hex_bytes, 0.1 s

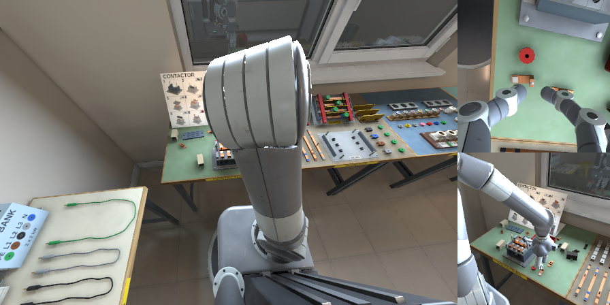R 171 639 430, -2 100 6, -25 -6 97, 19, tips 0 -22 176, 30 125 157, 0 20 178, -30 124 157. Base. Head -3 56. Camera 703, 0 83 56, 100 0 0

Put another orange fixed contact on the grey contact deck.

8027FE836800800800DF8800800800800800800800800800800800800800800800800800
